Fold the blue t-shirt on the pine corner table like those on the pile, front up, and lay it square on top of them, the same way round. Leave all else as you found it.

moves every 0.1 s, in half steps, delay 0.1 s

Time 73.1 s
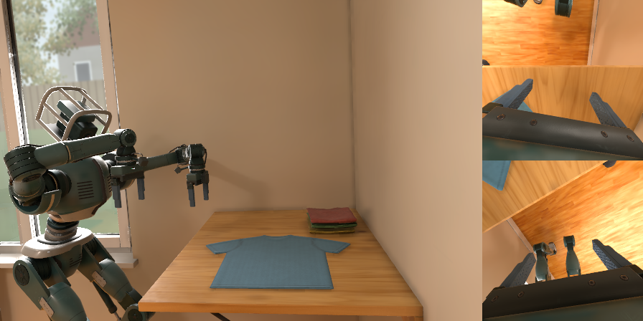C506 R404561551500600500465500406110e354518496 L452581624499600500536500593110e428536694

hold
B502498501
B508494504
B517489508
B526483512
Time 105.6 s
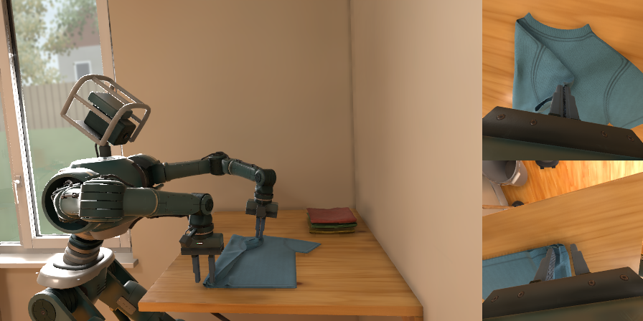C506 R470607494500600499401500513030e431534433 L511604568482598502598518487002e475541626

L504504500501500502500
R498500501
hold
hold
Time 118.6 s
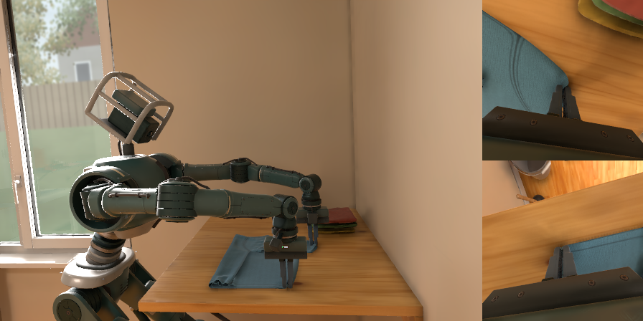C506 R527610487500600500401500513004e467539444 L559611562500600499599500487005e499547607

hold
hold
hold
L500510500
hold
hold
L500508500
hold
hold
L500510500
hold
hold
L500508500
hold
hold
L500510500
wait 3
L500508500
hold
hold
L500510500
hold
hold
L500508500
hold
hold
L500510500
hold
hold
L500508500
hold
hold
L500510500
hold
hold
L500508500
hold
hold
L500510500
hold
hold
L500508500
hold
hold
R501504497 L501502502
R501500497 L501494502503500501500
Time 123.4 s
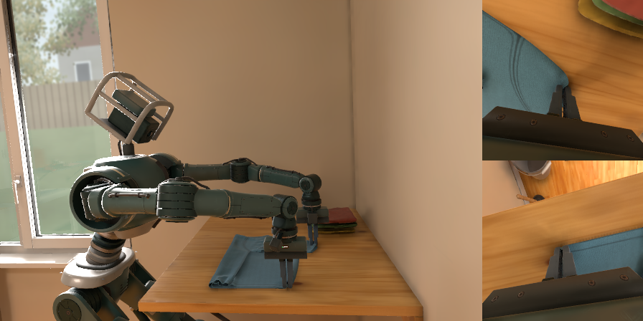C506 R527610487500600500401500513004e467539444 L559611562500600499599500487005e499547607

R499498498499500498500 L501488502502500499500
R500496500 L498482501
R500492500500500496500 L494478502500500496500
R498492501500500496500 L492476501500500494500
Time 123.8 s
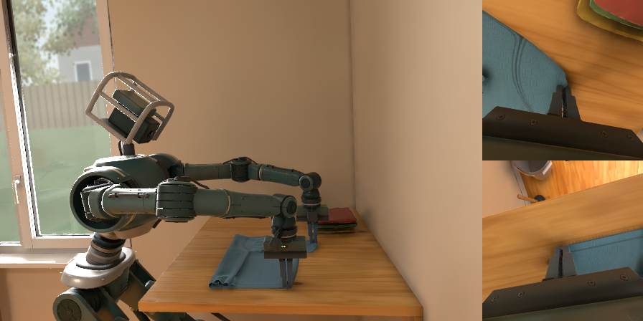C506 R527609487501600500401501513004e467539444 L559609563500600500599500487004e499546608

R496490500500500494500 L490472502500500494500
R496490502500498494500 L487472501498500494500
R496488502500500494500 L481470501498500494500
R494488500499500492500 L477468503500500494500
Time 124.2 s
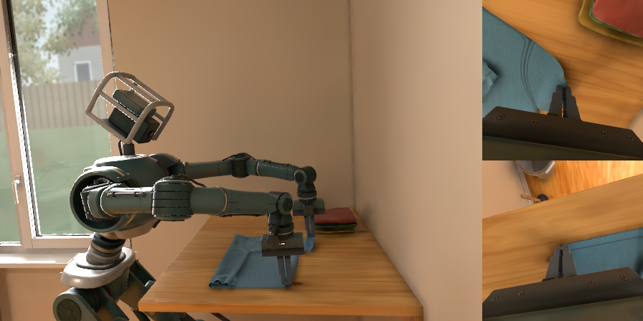C506 R527607487505600499401505513004e465538442 L556603563505600500599495487004e498542613

R490486502499500492500 L471468503499500492500
R490488502499500492500 L467468503498502490500e488472544
R490488502500500489500 L461470506498502490500
R487488501499500487500 L457472505500500489500
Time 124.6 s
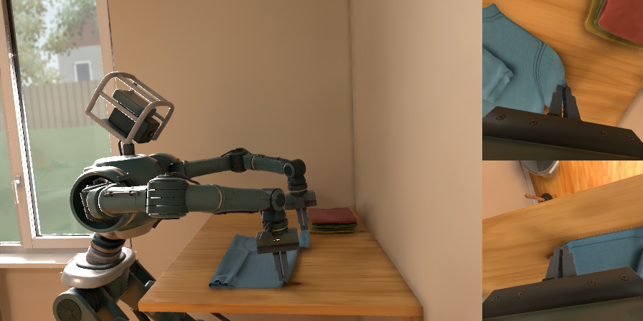C506 R525604487511599499401511513004e462536439 L551596564511599499598489487004e496537622

R485490500497500488500 L452474505499500487500
R484492503497500488500 L447476507497500488500
R484492503499500487500 L445480508497500488500
R484492503498500486500 L442486507499500487500
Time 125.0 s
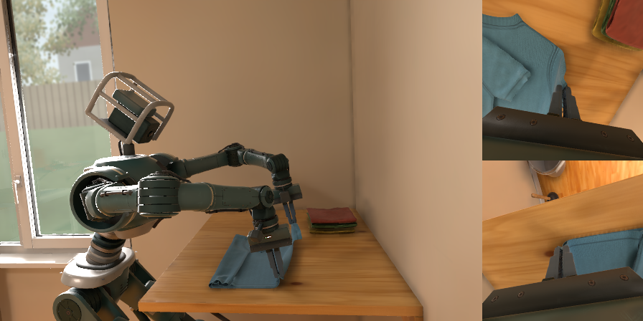C506 R522602487520598497403520513004e459534436 L540591565520598497597479487004e492533632

R483496501498500486500 L441492505499500487500e481486536
R482498503498500486500 L442498507498500486500e481486532
R484498503498500486500 L445504508498500486500
R484500503498500486500 L445508508498500486500
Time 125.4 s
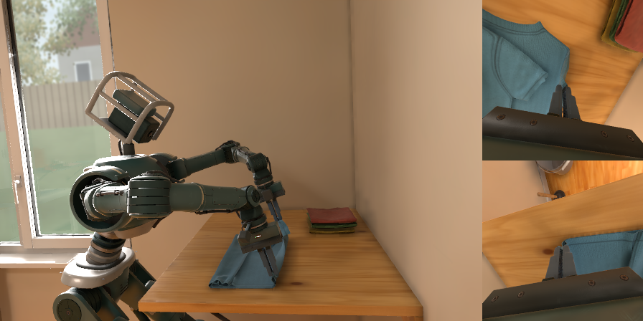C506 R518601488530595496406531512004e455534432 L528588567531595496594469487004e488530640

R486504502498500486500 L448512506498500486500
R486506502497500484500 L452516505499500487500
R487506501497500484500 L458520504497500488500
R490506502498500486500 L465522504497500488500
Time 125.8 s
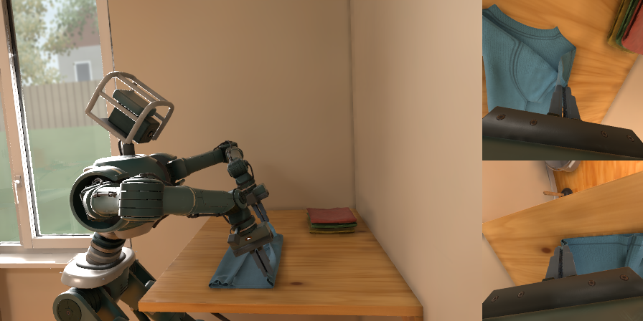C506 R515602488541591495410541512004e452534430 L517591568541591495590459488004e486531645

R490508502497500488500 L469526504499500487500
R492510501497500488500e497502497 L473526503499500487500
R494510500499500487500 L479526502499500487500
R496508500499500487500 L484526503499500487500
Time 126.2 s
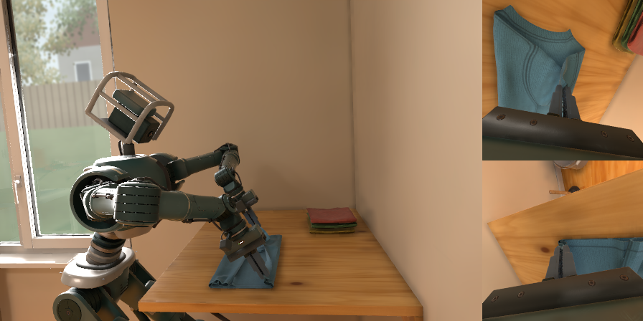C506 R513603488551586493415551511004e450536428 L510596569550586493585449489004e485535646

R496508500498500490500 L488526503500500489500
R498508501498500490500 L492524501499500492500e505510496
R498508501498500490500 L496520500499500492500
R498506501499500492500 L496518500499500492500
